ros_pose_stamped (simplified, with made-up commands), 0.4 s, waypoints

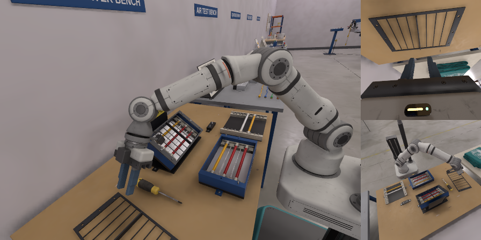R 528 581 161, 2 53 -85, -100 6 2, 30. Base. Camera 186 752 532, 53 -71 -46, -82 -56 -8
pose: {position: {x: 0.5279, y: 0.5810, z: 0.1605}, orientation: {x: -0.659, y: 0.700, z: 0.194, w: 0.194}}
gripper: {position: 0.0301}
base: {forward: 0.0000, left: 0.0000, turn_left: 0.000}

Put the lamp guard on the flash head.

pose: {position: {x: 0.5283, y: 0.5808, z: 0.0750}, orientation: {x: -0.659, y: 0.700, z: 0.194, w: 0.194}}
base: {forward: 0.0002, left: 0.0000, turn_left: 0.000}
